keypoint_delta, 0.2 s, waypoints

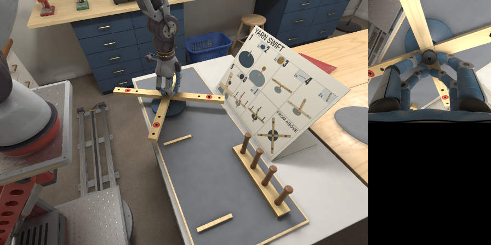R -75 510 621, 0 100 0, 45 0 89, 26, tips 18 -21 147, 18 21 147, -18 7 142, -18 -7 142. Base. Camera 608, -3 75 66, 100 4 0

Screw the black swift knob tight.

R494500494493500523505500475t500509497i500489496m500503501r500497502 B500500500
